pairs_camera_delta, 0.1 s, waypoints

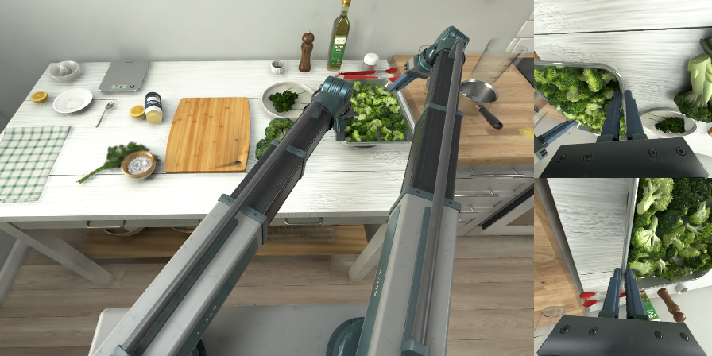R 460 -323 1046, -28 27 92, -96 -15 -25, 8. L 229 -155 923, 26 22 94, -96 18 22, 8. Camera 787, 0 -58 -82

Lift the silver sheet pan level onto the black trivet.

R: position x=+0 y=+23 z=+33 rotation rx=+0.8 ry=+1.0 rz=-0.5 grip=-8 | L: position x=+0 y=+23 z=+33 rotation rx=+0.2 ry=-0.3 rz=+0.9 grip=-8
